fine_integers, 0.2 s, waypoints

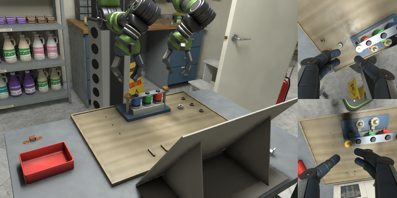R 422 -426 185, 2 5 -100, 38 92 5, 30, tips 0 -24 145, 12 23 147, -12 23 147. L 505 -232 186, 3 0 -100, -81 -58 -3, 30, tips 0 24 145, 12 -23 147, -12 -23 147. Base. Camera 980 -1036 523, -53 71 -45, 78 63 7
42191,-42643,18543,6016,30704,785,3003,0,-2429,14526,1152,2284,14659,-1151,2284,14659,50475,-23156,18563,-27766,14312,-471,2952,0,2366,14536,1152,-2295,14661,-1152,-2295,14661,0,0,0

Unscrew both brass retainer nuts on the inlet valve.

42204,-42606,18573,6029,30698,789,3040,0,-2457,14532,1151,2265,14629,-1152,2265,14629,48656,-24408,18563,-28055,14155,-109,3015,0,2448,14553,1151,-2335,14670,-1152,-2335,14670,0,1,0
